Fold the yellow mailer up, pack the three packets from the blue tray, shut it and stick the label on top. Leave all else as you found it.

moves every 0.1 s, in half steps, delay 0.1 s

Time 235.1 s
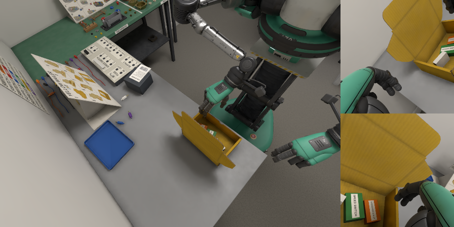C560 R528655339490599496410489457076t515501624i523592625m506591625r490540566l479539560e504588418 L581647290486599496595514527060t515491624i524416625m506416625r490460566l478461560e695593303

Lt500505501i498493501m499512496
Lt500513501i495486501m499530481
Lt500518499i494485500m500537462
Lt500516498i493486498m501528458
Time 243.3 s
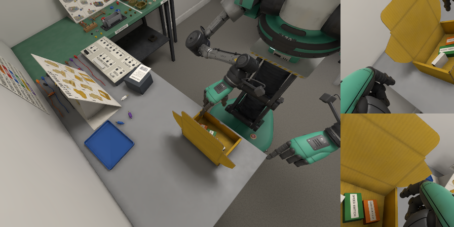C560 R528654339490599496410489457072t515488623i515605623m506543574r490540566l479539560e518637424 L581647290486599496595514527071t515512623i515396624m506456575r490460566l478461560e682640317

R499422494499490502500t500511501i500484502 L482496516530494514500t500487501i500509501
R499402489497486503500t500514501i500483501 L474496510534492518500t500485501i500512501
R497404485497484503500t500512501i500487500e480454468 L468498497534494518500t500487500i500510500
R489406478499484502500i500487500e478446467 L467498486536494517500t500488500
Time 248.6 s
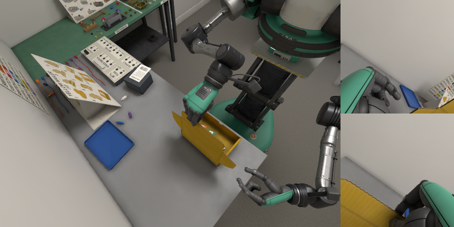C560 R507626312477595479431469435000t515543624i516556625m506545564r490541557l478541551e512622414 L545648271429500570570500571017t515475624i516431625m506456574r490460566l479461560e641655325

R506504505475500526500t501512496i502488495m500500499r500502499l500501499
R505506504477500522500
R505508504479500519500
R505510504481500520500
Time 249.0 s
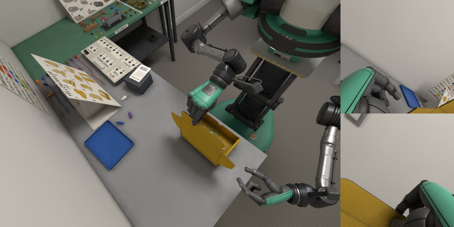C560 R508626312462585463438447442000t515543624i516557625m506545563r490543556l478542550e512627420 L545648272429500570570500571017t515475624i516431625m506456574r490460566l479461560e641655325

R503510503481500520500e498514524
R500512503481500520500
R500516503479502522500 L500500500
R500522503477502525500t502510496
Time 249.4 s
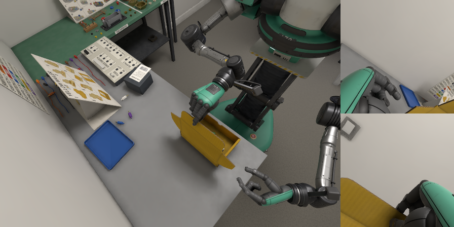C560 R508627312450572452447431451000t514544624i516558626m506545563r490543556l478542550e513630425 L545648272429500570570500571017t515475624i516431625m506456574r490460566l479461560e641655325

R500528503475500526500
R500534503474500528500
R499538502475502526500t502507497
R497542500477502525500e512518510
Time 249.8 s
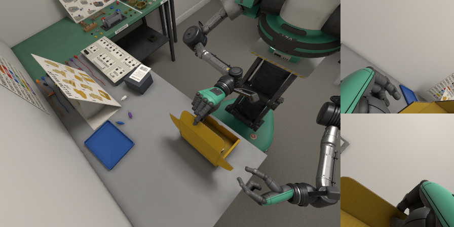C560 R509630313438551441462414465000t515546623i516559626m506545563r490543556l478542550e515635429 L545648272429500570570500571017t515475624i516431625m506456574r490460566l479461560e641655325

R496542499478500526500
R497542500478500526500
R498542499479500522500t501504499
R498540499481502520500
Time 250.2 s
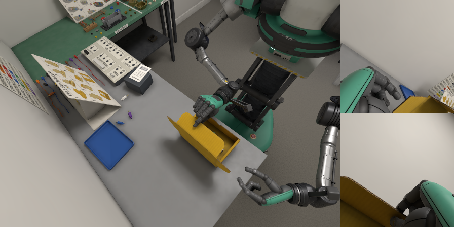C560 R509636313431529434479404481000t515546623i516559626m506545563r490543556l478542550e518639430 L545648272429500570570500571017t515475624i516431625m506456574r490460566l479461560e641655325

R498540499481502520500
R497540500481500520500t501507498
R498532499484500516500
Rt501508497
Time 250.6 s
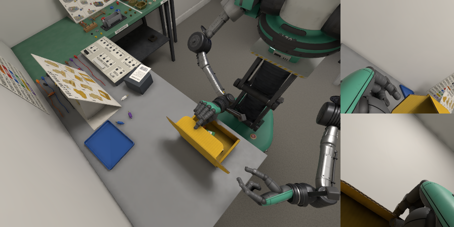C560 R509641313428509431493400494000t515544624i516558625m506545563r490543556l478542550e521642427 L545648272429500570570500571017t515475624i516431625m506456574r490460566l479461560e641655325

hold
hold
R500496503508502494500t501506498i502489496
R505484507513502487500t500502499i500496499
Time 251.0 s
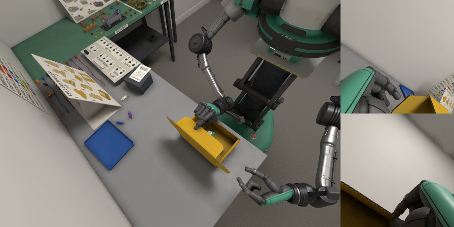C560 R509641313428510431493400494000t515544624i516558625m506545563r490543556l478542550e521642427 L545648272429500570570500571017t515475624i516431625m506456574r490460566l479461560e641655325

R508478509514500486500t500499500i500501500
R508478509514500486500t500499500i500502500
R505486507t500498500i500502500
R502494507504500495500t500497500i500502500
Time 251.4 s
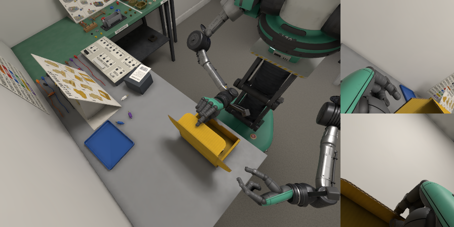C560 R511637315429522433484402485000t515542624i516561626m506545563r490543556l478542550e520641431 L545648272429500570570500571017t515475624i516431625m506456574r490460566l479461560e641655325

R512500526507494495500t500492500i499504499m500500502r500499501l500499501e487490528
R526498550510490490500t500488500i499507499r500499502l501497503e482486553
R533496564513488487500t500489501i499507499m500499507r500498506l500499504e482484566
R535494565513488487500i500506500m500499504r500499504l501498504e486482567
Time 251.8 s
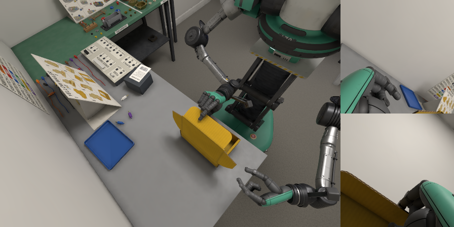C560 R516637323435530430479405478010t515532624i515569625m506545565r490542558l478540553e517638440 L545648272429500570570500571017t515475624i516431625m506456574r490460566l479461560e641655325

R536494563512488489500m500499507r500497504l501499505e488478565
R531494560513488487500t500495500i500504500m500500505r500499505l501499504
R510496547509488479500i500501500m500500505l500500503
R486492533507490470500i500498500
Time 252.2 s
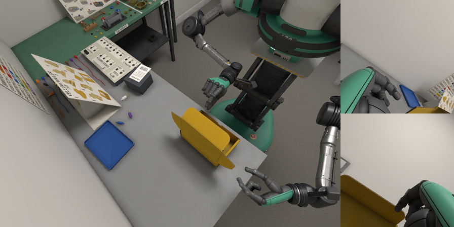C560 R522637336445543428472410468018t514526625i515574625m506544573r490540564l479539558e514633454 L545648272429500570570500571017t515475624i516431625m506456574r490460566l479461560e641655325

R474492525507492467500i500495500r500500502l500500502
R474492522507492467500t501499500m500500501r500500501
R474494522505492465500
R474494522507492464500
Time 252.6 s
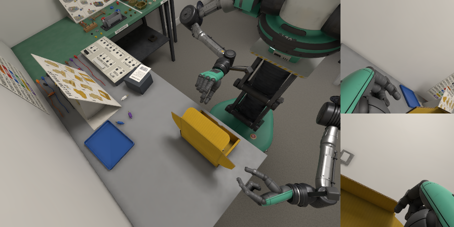C560 R517636341462558428452421462017t515525624i515570625m506543574r490540566l479539560e512625463 L545648272429500570570500571017t515475624i516431625m506456574r490460566l479461560e641655325

R472494524507492464500
R471494523507494467500
R471496520507492467500
R469498519508492465500
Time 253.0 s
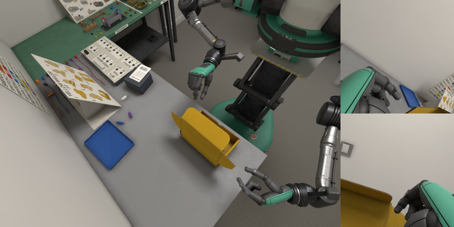C560 R512636345482568429436437455017t515525624i515570625m506543574r490540566l479539560e511614472 L545648272429500570570500571017t515475624i516431625m506456574r490460566l479461560e641655325

R468498520507492464500
R466498519507492464500
R466500519508492465500
R466498516507492467500
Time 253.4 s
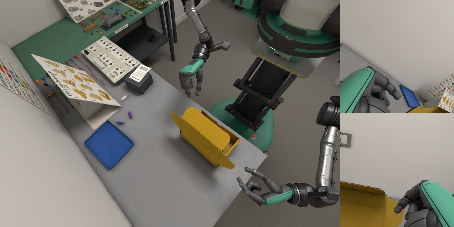C560 R505636349505574433425458449017t515525624i515570625m506543574r490540566l479539560e512605479 L545648272429500570570500571017t515475624i516431625m506456574r490460566l479461560e641655325

R466500513507492464500
R464502512507494464500
R464504509507494464500
R464504506507492464500
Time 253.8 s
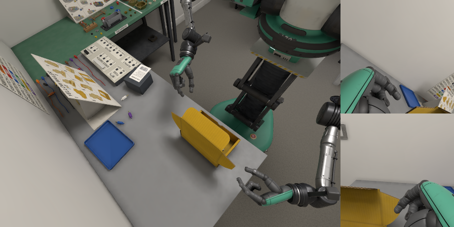C560 R499636352526572436420480444017t515525624i515570625m506543574r490540566l479539560e512600481 L545648272429500570570500571017t515475624i516431625m506456574r490460566l479461560e641655325

R463506501507492464500
R466506498505492465500
R468512497494492469500
R473516495482492475500
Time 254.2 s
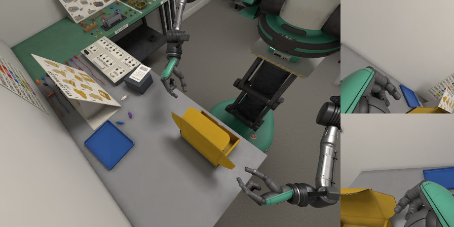C560 R492637351547564439421500439017t515525624i515570625m506543574r490540566l479539560e511601478 L545648272429500570570500571017t515475624i516431625m506456574r490460566l479461560e641655325

R471520494474496478500
R470518493473498480500
R470520493474498478500e500540484
R472520490474496478500e502552478
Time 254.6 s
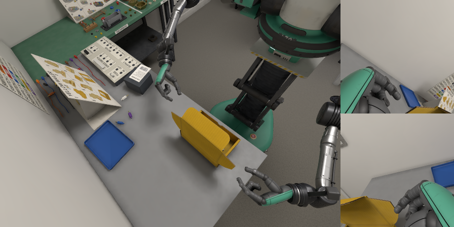C560 R486641350557544431422501437017t515525624i515570625m506543574r490540566l479539560e510608475 L545648272429500570570500571017t515475624i516431625m506456574r490460566l479461560e641655325

R475520487473496480500e507568472
R476520485473498480500e514580467
R477524484472498477500e520586460
R480524481472498477500e524586452
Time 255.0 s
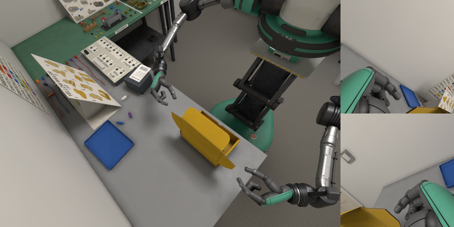C560 R481645347564521426424500435017t515525624i515570625m506543574r490540566l479539560e513623469 L545648272429500570570500571017t515475624i516431625m506456574r490460566l479461560e641655325

R484524479474498478500e527580445
R489524478477498481500e529570443
R494514485485498487500
R499506494
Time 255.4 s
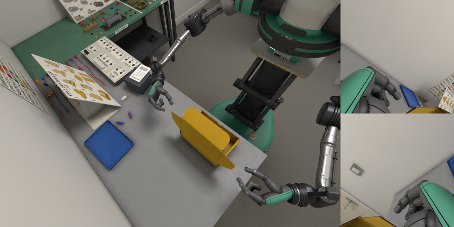C560 R478649343566500425425500434017t515525624i515570625m506543574r490540566l479539560e518637458 L545648272429500570570500571017t515475624i516431625m506456574r490460566l479461560e641655325

hold
hold
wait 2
R500502500
hold
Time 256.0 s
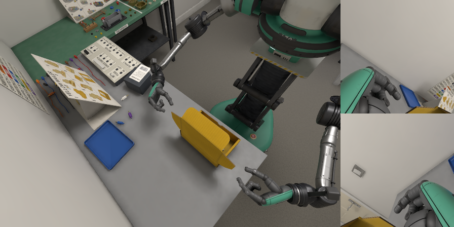C560 R478648342566500425425500434017t515525624i515570625m506543574r490540566l479539560e518637458 L545648272429500570570500571017t515475624i516431625m506456574r490460566l479461560e641655325

hold
hold
R509496476t500501500i500499500e504512483 L484496513500498500500t500499500i500501500
R519494456500498500500t500507499i501494499m500500499r500500499l500500499e508522465 L468494526t500494499i500506499m500500499r500500499l500499499
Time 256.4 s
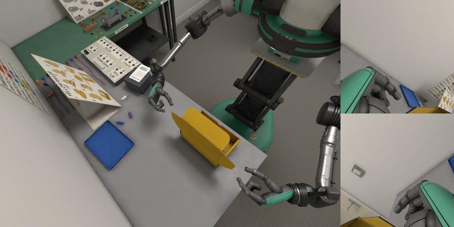C560 R479649341566500425425500434017t515525624i515570625m506543574r490540566l479539560e518638457 L544648272428500570570500572017t515475624i516431625m506456574r490460566l479461560e641655325

R525494454t500502500i500498500m499500500r500501500e512524466 L463496532500498500500t500498500i499502500m500501500l500499500
R525494466t500505499i500495499m499500500 L469498529t500496499i500504499
R529496472t501510497i501490497m500500498r500501498l501501498 L473498530t501490498i501510498m500500498r500500498l500500498e497506510
R526498475t500501500i500499500m500500501r500499500l501500500 L476498529t501500500i500502500m500499500r500500501l500501500e506504502
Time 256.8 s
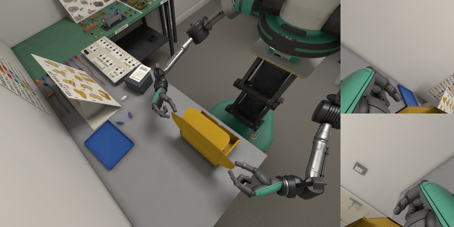C560 R484648333567500426426500433008t515531623i516564624m506543573r490541566l479539559e520641452 L537648279428500569569500572008t515470623i516437624m507457574r490460565l479460559e639657329

R518498484t500505499i500495499m501500499r500500499l500500499 L485498518t501495499i501506499m500500498r500500499l500500499e508502499
Rt499493502i499506502m500500502r500499501l500500502 Lt499506502i499493502m500500502r500500501l500500501
R501500498r500500501l500500501 Li499495501l500500501
Rt500498501i500502501 Lt499502501i499499501r500500501
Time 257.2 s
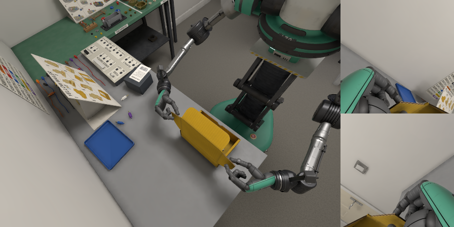C560 R487648331567500426426500433009t515530624i515565625m506543574r490540566l479539559e521642451 L535647281428500569569500572009t515470624i515436625m507457574r490460565l478461559e640657328

Rt500504500i500497500 Lt500495500i500505500
Ri500496500
Rt500505500i500496500 Lt500495500i501505500
Rt500504500i500496500 Lt500496500i501505500
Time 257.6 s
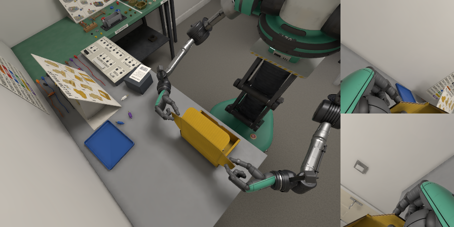C560 R487648330567500426426500433004t515534624i516562625m506543574r490540566l479539560e521642451 L535647281428500569569500572002t515466624i516441626m507456575r490460566l478461560e640657328

Ri500496500 Lt500497500i501505500
Rt500503500i501496500 Lt500496500i501505500
Rt500504500i501496500 Lt500496500i501505500
Ri501496500 Lt500496500i500504500
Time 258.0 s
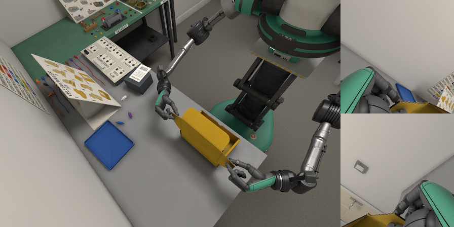C560 R487648330567500426426500433000t515537624i516557625m506543574r490540566l479539560e521642451 L535647281428500569569500572000t515462624i517446626m507456575r490460566l478461560e640657328

Rt500504500i500496500 Lt500498499i500504499
Rt500504500i500495500 Lt501490496i502511495m500500497r500500498l501500498
Rt499500500i500499500 Lt502483493i503517492r500500497
Rt500507497i501492497m500500499r500500499l500500499 Lt502480492i503518491m500500497l501500497
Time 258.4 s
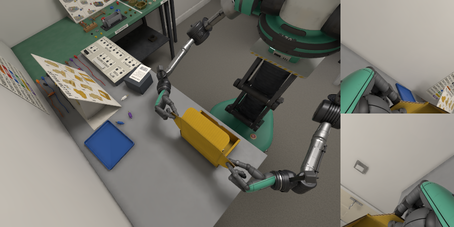C560 R487648331567500426426500433000t515539625i516555626m506543574r490540566l479539560e521642451 L535647281428500569569500572000t515461624i518448625m507456572r490460565l479461558e640657328

Rt502515494i503485493m500500497r500500497l500500497 Lm500500497r500500497l501500497
Rt502520491i503481491l501500497 Lm500500497r500500497
Rt502519492m500500497r500500497 Lm500500497r500500497l501500498
Ri502482492m500500497r500500497l501501497 Lm500500497r500500497l500500498
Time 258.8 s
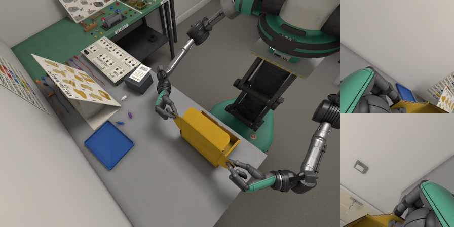C560 R487648330567500426426500433000t517541624i521553625m506543571r490540563l479539557e521642451 L535647281428500569569500572000t516461624i518448625m507456569r490460561l479461555e640657328

Rm500500497
Rm500500497r500500497 Lm500500497r500499497l500500498
Rm500500497r500500497l500500498
Lm500500497l500499498
